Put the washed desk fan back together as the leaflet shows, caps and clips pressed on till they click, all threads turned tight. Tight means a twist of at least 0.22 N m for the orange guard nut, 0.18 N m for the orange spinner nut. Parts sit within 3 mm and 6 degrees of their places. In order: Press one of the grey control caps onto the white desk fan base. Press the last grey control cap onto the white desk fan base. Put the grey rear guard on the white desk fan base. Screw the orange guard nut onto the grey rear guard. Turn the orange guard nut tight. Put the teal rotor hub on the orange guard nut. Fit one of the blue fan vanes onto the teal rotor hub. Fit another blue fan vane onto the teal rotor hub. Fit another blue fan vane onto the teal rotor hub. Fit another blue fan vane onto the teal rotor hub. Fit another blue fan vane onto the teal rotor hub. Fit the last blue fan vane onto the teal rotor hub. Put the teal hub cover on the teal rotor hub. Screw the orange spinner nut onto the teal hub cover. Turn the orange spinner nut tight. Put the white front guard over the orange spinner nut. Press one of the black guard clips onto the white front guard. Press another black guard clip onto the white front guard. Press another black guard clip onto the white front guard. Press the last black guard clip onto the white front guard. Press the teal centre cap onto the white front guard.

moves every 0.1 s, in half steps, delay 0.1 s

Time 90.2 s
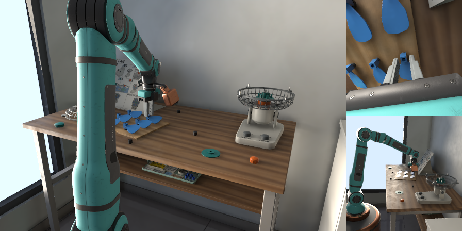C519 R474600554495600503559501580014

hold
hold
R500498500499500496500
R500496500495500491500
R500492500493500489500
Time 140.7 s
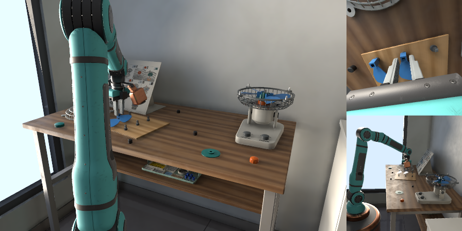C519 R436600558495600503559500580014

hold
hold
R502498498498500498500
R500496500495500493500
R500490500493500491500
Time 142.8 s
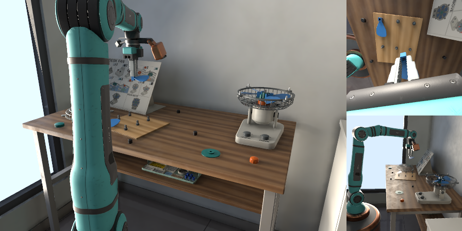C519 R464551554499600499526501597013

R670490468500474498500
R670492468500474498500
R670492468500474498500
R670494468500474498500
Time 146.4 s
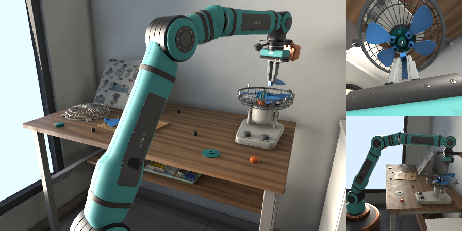C519 R609553528500600500448500586013

R498544500
R498544498
R498536498
R498532498
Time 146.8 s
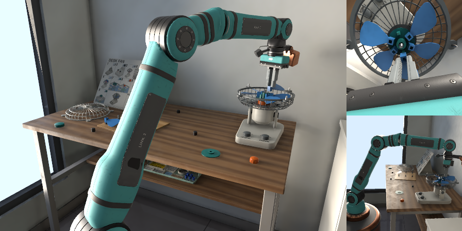C519 R609560528499600502447498585013

R498528500
R496526497
R496520499
hold
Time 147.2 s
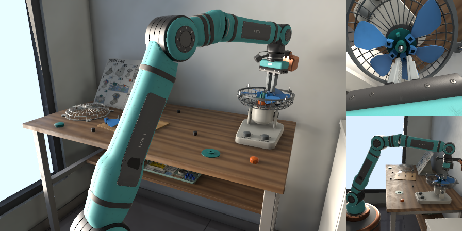C519 R609565529499600502447498585013

hold
R498498498
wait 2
R498498498500500500510
R498498498500500500505
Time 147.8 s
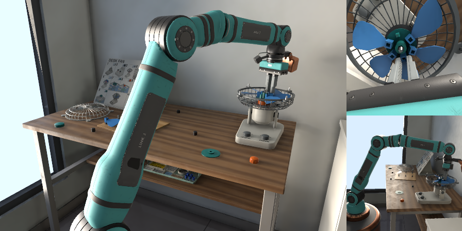C519 R609565529499600502447498585023

hold
hold
R498484500
R498460500
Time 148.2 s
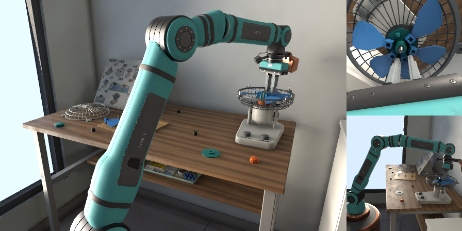C519 R609565529499600502447498585018

R484436500500492498500
R458418501500480498500
R417422503500468498500
R376440508500458498500
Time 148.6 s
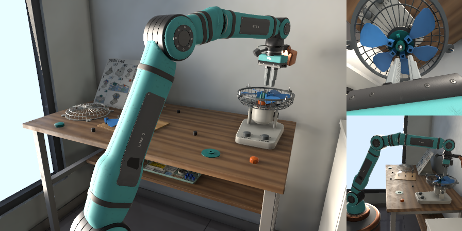C519 R604555529499600502440498580018

R345464510500454498500
R327484512500454500500
R321496511502454500500
R319504511502454500500
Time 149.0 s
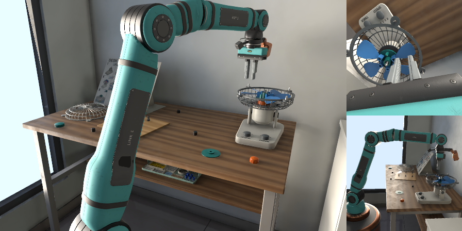C519 R579551531500600501422499563018

R319506511502456500500
R319506511502456500500
R319506513502456500500
R319506513502456500500
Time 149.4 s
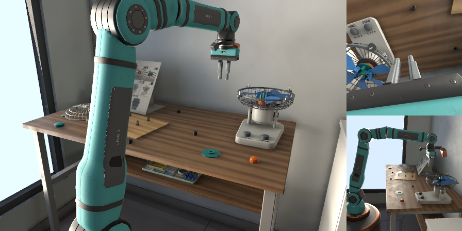C519 R551552533500600502409499542018

R317506512502456500500
R317506512502456500500
R317506512502456500500
R317506512502456500500
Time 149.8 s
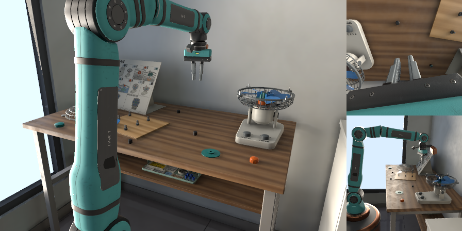C519 R523553535500600503402500519018

R317506512502456502500
R317506512502456502500
R319508513502456502500
R319506513502456502500
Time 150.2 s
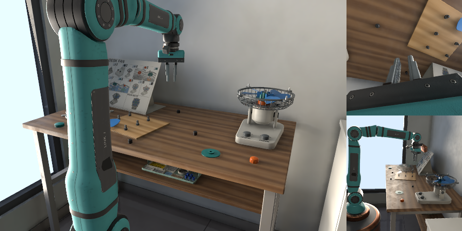C519 R491555538500600503400500491018

R319506513502456502500
R319506513502456502500
R317506512502456502500
R317508512502456502500
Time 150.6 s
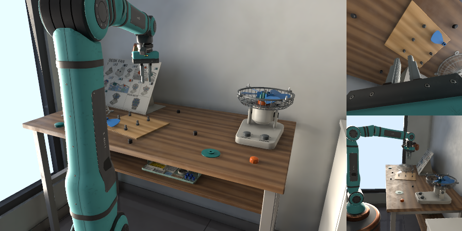C519 R466556540499600504404500471018

R319514513502454502500
R321526513502452502500
R335552511502450502500
R356584509502446502500
